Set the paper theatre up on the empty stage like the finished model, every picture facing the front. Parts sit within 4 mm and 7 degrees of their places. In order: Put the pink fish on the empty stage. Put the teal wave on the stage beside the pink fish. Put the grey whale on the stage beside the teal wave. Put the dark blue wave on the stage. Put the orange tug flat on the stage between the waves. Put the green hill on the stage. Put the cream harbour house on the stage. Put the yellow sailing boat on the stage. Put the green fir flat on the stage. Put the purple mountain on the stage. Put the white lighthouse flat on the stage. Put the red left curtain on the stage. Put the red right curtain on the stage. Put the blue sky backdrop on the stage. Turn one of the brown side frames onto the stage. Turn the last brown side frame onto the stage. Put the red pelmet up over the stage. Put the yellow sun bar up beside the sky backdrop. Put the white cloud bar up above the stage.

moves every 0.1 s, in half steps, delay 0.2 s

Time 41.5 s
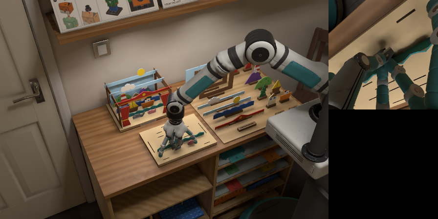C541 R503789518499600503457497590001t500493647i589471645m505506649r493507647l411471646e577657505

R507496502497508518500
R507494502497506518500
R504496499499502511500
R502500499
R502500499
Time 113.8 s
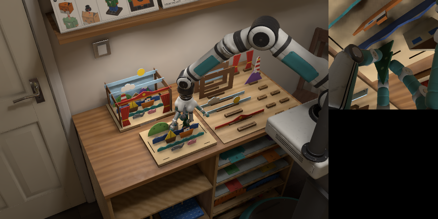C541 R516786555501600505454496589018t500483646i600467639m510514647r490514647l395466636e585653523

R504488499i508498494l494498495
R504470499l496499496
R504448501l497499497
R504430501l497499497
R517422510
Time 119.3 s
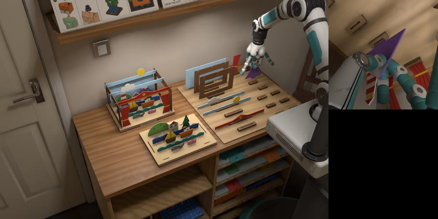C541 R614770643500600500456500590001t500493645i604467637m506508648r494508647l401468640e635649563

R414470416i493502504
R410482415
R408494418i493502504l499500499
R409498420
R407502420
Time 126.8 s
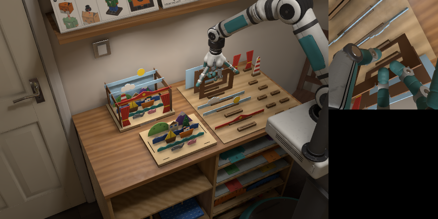C541 R556756603500600503457497590020t500482647i613463629m511515647r490515646l387463629e613636538

R594500582498500499500l496499496
R592504582498498499500l496499496
R592506582
R594508582500500500500l498499498
R594510582
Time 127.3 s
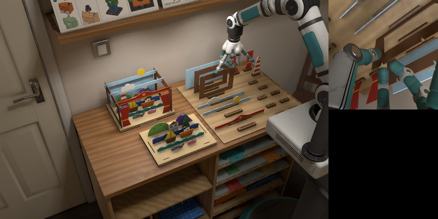C541 R581755627500600500456500590020t500482647i613463629m511515647r490515646l390464631e623640549

R593510580
R593512580l497499497
R591516580
R588518575
R577522566
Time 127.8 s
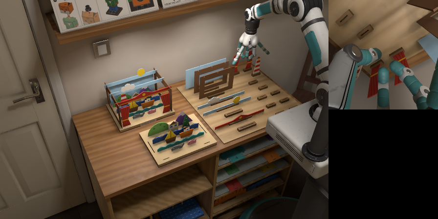C541 R607758650500600500456500590020t500482647i613463629m511515647r490515646l389464631e633649562

R561524554
R541526534
R524524518
R510514507
hold
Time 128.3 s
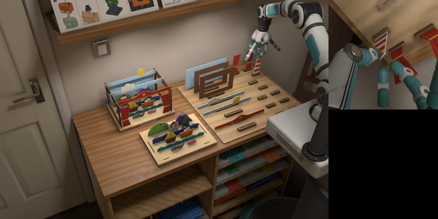C541 R626765666500600500456500590020t500482647i613463629m511515647r490515646l389464631e640663573

hold
hold
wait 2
R499498496
hold
hold
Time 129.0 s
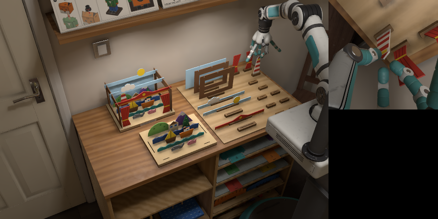C541 R627767667500600500456500590020t500482647i613463629m511515647r490515646l389464631e641665574

hold
R501518498t500504500m498497500r502498500
R501538498t500505500m497496500r502496500
R501542498t500505500m497495500r502496500
R501534498t500505500m497495500r503496500
R501522498t500505500m497495500r503496500
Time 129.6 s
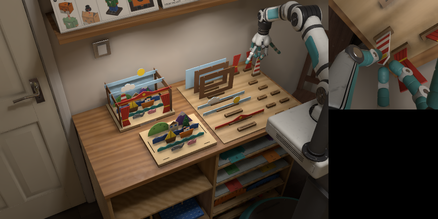C541 R627771667500600500456500590016t500485647i613463629m509513647r491513646l389464631e640667575

R501510498t500505500m496495499r503496500
Rt500505500m495494501r503496500
Rr504496500
Rt500500499m499499498r505495501
Rt500505497i499500501m495494494r504496497l499500499
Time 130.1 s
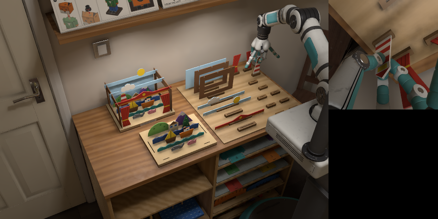C541 R627777667500600500456500590004t500491647i613463629m506508648r493508647l389464631e640670576

R499492498t500509495i496501503m494492493r505494494l501500501
R499480498t500512493i494502505m492490492r507493491l505502504
R501462498i494502505r507493493l507502505
R498448494t500510494i494502505m492490493l507502506
R483436476i494502505l506502505
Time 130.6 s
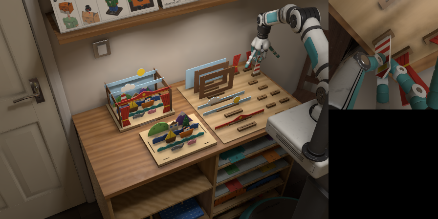C541 R626775667500600500456500590001t500493647i609464632m506507648r493507648l391465633e640669575

R462432455i494502505l506502504
R441440429i494502504
R425456411i494502504l502501502
R417470403l505502503
R414478402i495502503
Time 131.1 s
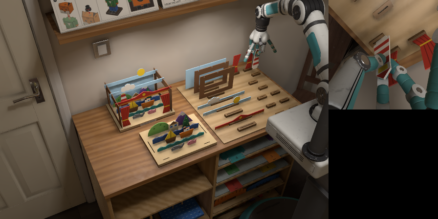C541 R619760658500600501457499590001t500493646i601467639m506507648r494508647l401468640e637654567

R415484403498500501500l503501502
R413488406l502501501
R411492406i497501501l502500501
R409492407
R408490410t500509495i497501501
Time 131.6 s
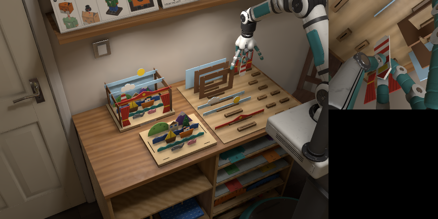C541 R594754631500600501457500590001t500493646i594469643m506507648r494508647l405469643e628639551

R405488414501500502500i497501501l501501500
R404488417
R402486417501500502500
R401482420503500503500m492489492l503501501
R401482422
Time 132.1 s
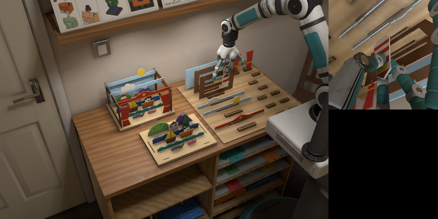C541 R567752607500600501457499590001t500493647i590471644m506507648r494507647l408470644e619633538

R401482422
R401480422501500502500
R401482422
R403486419r506494495
R404492417
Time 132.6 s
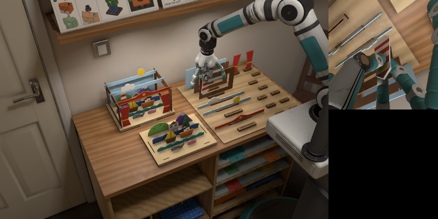C541 R538748585499600503457497590001t500493647i589471645m506507648r494507647l410471645e609634529

R403498415
R403504415r507492494
R405508414
R408518416
R413532419
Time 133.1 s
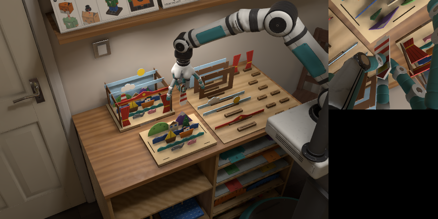C541 R510746562499600503457496590001t500493647i589471645m506507648r493508647l411471645e595641521

R426554429
R443572445
R466580466
R485580483
R496562495
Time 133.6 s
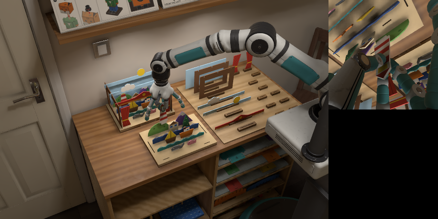C541 R487759542499600503457497590001t500493647i589471645m506507648r493507647l411471645e579657515

R502542499
R504518499
hold
hold
hold
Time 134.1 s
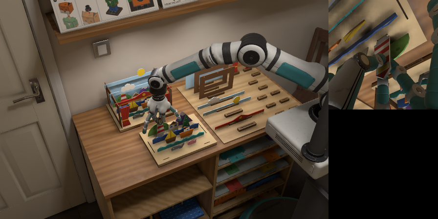C541 R485774540499600503457497590001t500493647i589471645m506507648r493507647l411471645e575666515

R502498501
hold
R502498501499502502500
R502496501493506504500
R503496503491506505500
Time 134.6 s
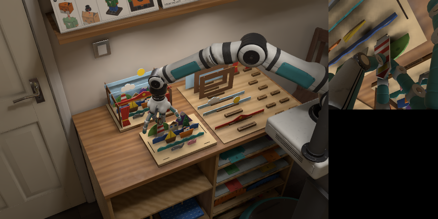C541 R485774540498600503457497590001t500493647i589471645m506507648r493507647l411471645e575666515

hold
R504496499
R503496497
hold
Rr508493494
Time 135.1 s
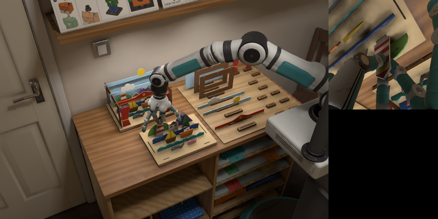C541 R485774540496600499460499592001t500493647i589471645m506507648r493507647l411471645e575665516

hold
hold
Rt500509495r506492494
hold
R506498498
hold
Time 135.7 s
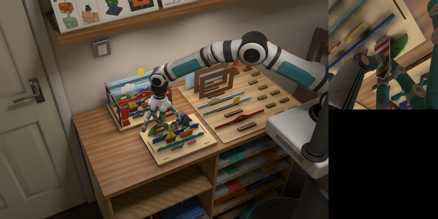C541 R485774540496600499460499592001t500493647i589471645m506507648r494508647l411471645e575665516

hold
hold
R502500499
R502504499
R502508499
R504508499
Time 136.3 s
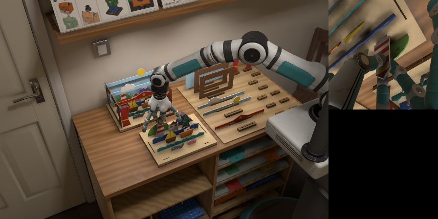C541 R485774540496600499460499592001t500493647i589471645m506507648r493507647l411471645e575665516

R504508499r507493494
R502508499500498500500
R502508499
R502504499
hold
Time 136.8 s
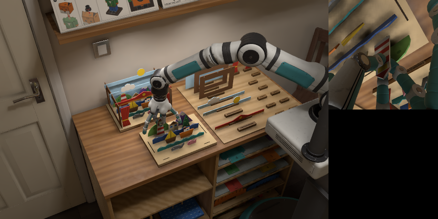C541 R485777540496600499459500591001t500493647i589471645m506507648r494507647l411471645e575666517

R504498499
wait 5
Rt500505497m496494496r504496497
Rt500501500m500499500r501500500
Rt500499500m500501500r500501500
Rm500501500r499501500
Rt500499499m500501499
Rt500499499m501501499r499501499
Rt500495499m502503499r498503499
Rt500491500i511497494m504506500r496506500l489496494
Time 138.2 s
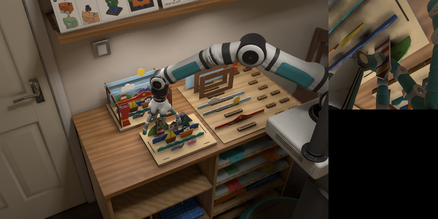C541 R485778540496600499459500591005t500491647i589471645m507508648r492509647l411471645e574667517

Ri516495491m504506499r497506500l487496492
Ri514495492r498504500l483494490
Ri512496491m501502500r500501500l486495490
Ri509497492l490496492
R502488499l495498495
